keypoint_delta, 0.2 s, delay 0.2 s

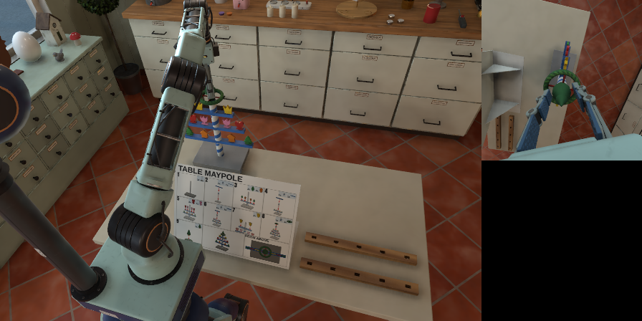R -166 696 1031, 0 100 0, -17 0 99, 52. Base. Camera 1065, -6 72 69, 100 8 0

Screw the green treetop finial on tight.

R500500500551499536449499465 B500500500
